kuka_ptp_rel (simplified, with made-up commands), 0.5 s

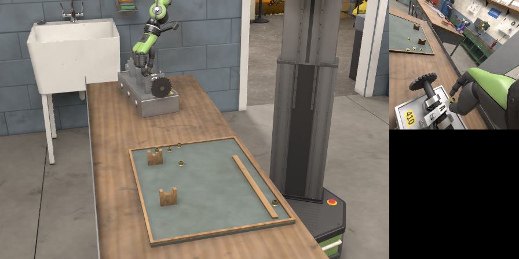R joints -57 99 88 -10 117, 395 -563 1019, 0 2 -100, 94 -35 -1, 6, tips 10 32 124, 22 62 126, 7 44 69, -11 42 62. Torso joints 900. Base. Camera 1933 97 1562, -86 -27 -43, -29 96 -1

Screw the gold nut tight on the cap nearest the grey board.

PTP_REL {A1 -0.07, A2 0.11, A3 -0.01, A4 0.00, A5 0.11}
GRIP(0.0)
SET_thumb({thumb_x 6.1, thumb_y 11.9, thumb_z -1.9})
SET_index({index_x -4.8, index_y -12.7, index_z -2.9})
